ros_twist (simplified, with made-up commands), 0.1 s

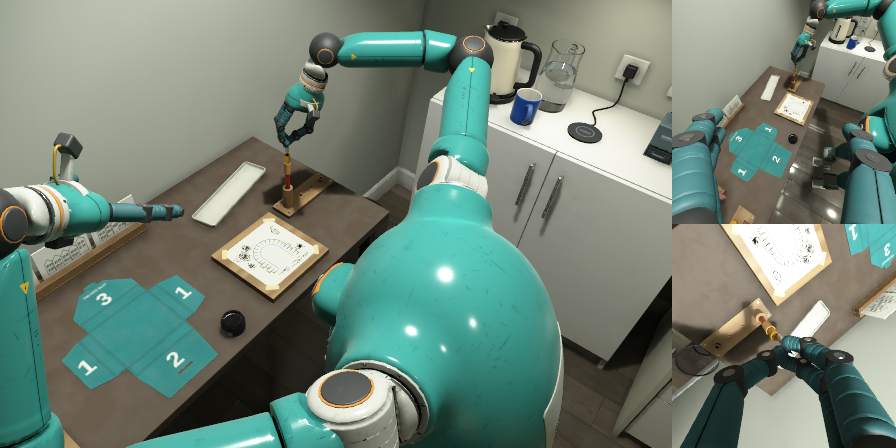R 447 -425 222, 30 20 -93, 69 63 35, 0, tips 0 -4 144, 12 6 146, -12 1 144. L 422 134 500, 13 -80 -59, -99 -15 -3, 126, tips 0 75 145, 12 -74 147, -12 -74 147. Base. Camera -18 533 999, 23 -67 -70, -93 -37 5

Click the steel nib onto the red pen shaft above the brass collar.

right_twist: {linear: {x: 0.010, y: -0.008, z: -0.018}, angular: {x: -0.01, y: -0.09, z: 0.00}}
right_gripper: {position: 0.000}
right_thumb: {thumb_x: 0.000, thumb_y: 0.000, thumb_z: 0.000}
right_index: {index_x: 0.000, index_y: 0.000, index_z: 0.000}
right_middle: {middle_x: 0.000, middle_y: 0.000, middle_z: 0.000}
left_twist: {linear: {x: 0.000, y: 0.000, z: 0.000}, angular: {x: 0.00, y: 0.00, z: 0.00}}
left_gripper: {position: 0.126}
left_thumb: {thumb_x: 0.000, thumb_y: 0.000, thumb_z: 0.000}
left_index: {index_x: 0.000, index_y: 0.000, index_z: 0.000}
left_middle: {middle_x: 0.000, middle_y: 0.000, middle_z: 0.000}
cmd_vel: {linear: {x: 0.000, y: 0.000}, angular: {z: 0.00}}
